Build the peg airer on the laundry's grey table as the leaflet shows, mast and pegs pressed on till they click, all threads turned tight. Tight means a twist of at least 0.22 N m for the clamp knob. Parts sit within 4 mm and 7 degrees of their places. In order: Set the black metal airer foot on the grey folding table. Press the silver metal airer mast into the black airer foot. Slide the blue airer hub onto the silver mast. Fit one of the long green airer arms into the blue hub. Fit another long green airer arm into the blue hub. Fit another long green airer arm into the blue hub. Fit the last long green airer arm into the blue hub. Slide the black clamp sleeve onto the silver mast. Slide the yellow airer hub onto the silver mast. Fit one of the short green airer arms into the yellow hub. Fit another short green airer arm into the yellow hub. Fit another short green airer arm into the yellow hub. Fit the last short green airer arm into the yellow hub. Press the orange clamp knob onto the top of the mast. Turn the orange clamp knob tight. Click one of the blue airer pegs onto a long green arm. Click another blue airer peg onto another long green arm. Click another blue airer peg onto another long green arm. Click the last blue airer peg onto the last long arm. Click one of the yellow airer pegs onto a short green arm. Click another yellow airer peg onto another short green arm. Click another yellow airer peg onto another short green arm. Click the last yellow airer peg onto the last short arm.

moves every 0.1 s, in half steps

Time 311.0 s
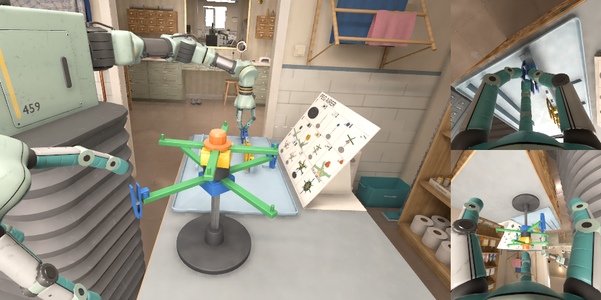C525 R461549303530582549447471580142t500418647i571541646m429541646e387514234 L526596524501600500600499502012t500513647i513492648m488493648e460515509

Lt500497498i495503497m505503497
Lt500493496i488507493m512507493
Lt500489493i482510489m518510489
hold
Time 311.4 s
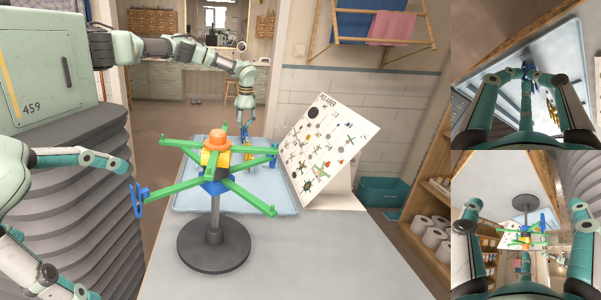C525 R461549303530582549447471580142t500418647i571541646m429541646e387514234 L526596524501600500600500502008t500511646i512494646m489495646e460515509

hold
hold
Lm517508490
L497494495
hold
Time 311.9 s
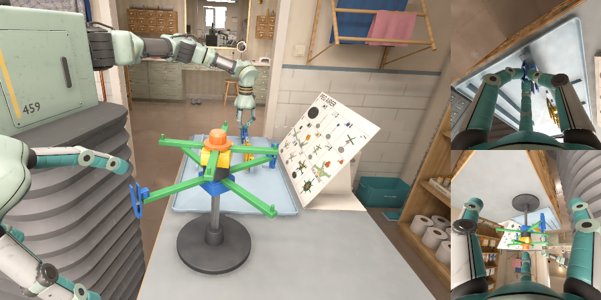C525 R461549303530582549447471580142t500418647i571541646m429541646e387514234 L526596523500600500600500502008t500511646i512494646m489495646e460515509

L497494495
hold
L496496497
hold
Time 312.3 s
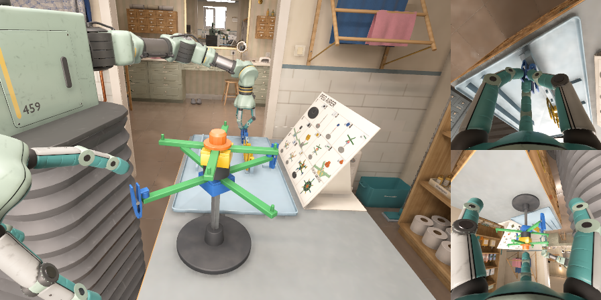C525 R461549304530582549447471580142t500418647i571541646m429541646e387514234 L526596523500600500600500502008t500511646i512494646m489495646e459515510

hold
L496474497
L499446496
L502410490500498500500i483507491m518507490
